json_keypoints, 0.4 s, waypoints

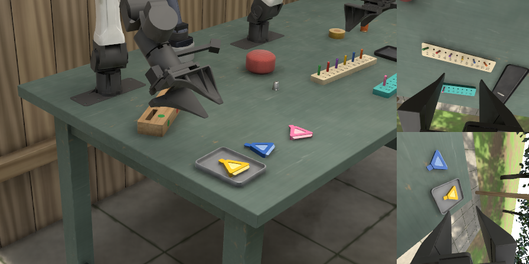R 468 -364 121, 76 -2 -65, 65 0 76, 55. L 398 293 134, 3 -3 -100, 0 100 -3, 75. Camera 1227 -1209 653, -61 65 -46, 72 69 3
{"right": {"points": [377.2, -362.4, 199.2, 443.9, -364.6, 92.7, 492.7, -364.3, 149.5]}, "left": {"points": [393.7, 296.8, 253.5, 397.9, 340.7, 132.2, 397.6, 245.7, 135.0]}}

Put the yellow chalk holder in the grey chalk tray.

{"done": true}
